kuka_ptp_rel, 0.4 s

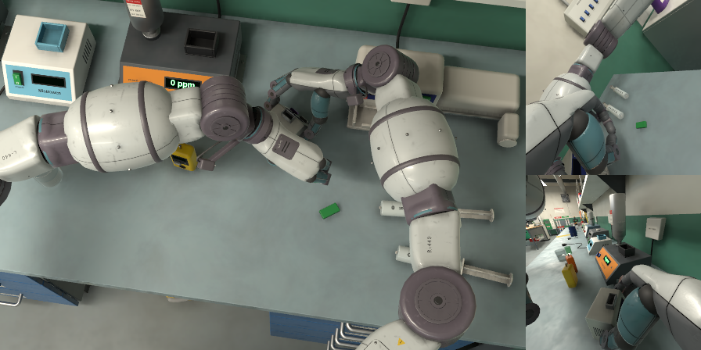R joints -47 137 78 61 147 -75 -32, 853 -226 56, -47 34 -81, 59 81 0, 70, tips 22 13 153, 30 103 155, 6 104 154. L joints 136 13 -89 84 117 -50 -52, 730 -278 129, 27 -23 -94, 38 92 -12, 0, tips 24 -47 133, 28 -68 136, 9 -54 87. Torso joints 279. Camera 267 -278 1312, 34 7 -94, 15 -99 -2

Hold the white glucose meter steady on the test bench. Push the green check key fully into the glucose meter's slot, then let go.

R: PTP_REL {A1 0.45, A2 -0.12, A3 0.03, A4 0.30, A5 -0.06, A6 -0.03, A7 0.32}
R: GRIP(55.3)
L: PTP_REL {A1 -2.84, A2 -6.92, A3 1.19, A4 -6.57, A5 3.61, A6 -9.83, A7 -14.35}
L: GRIP(18.8)
L: SET_thumb({thumb_x 0.2, thumb_y 10.3, thumb_z -0.8})
L: SET_index({index_x -1.1, index_y -11.7, index_z -0.7})
L: SET_middle({middle_x 0.0, middle_y -0.1, middle_z 3.5})
SET_torso({t1 -3.5})
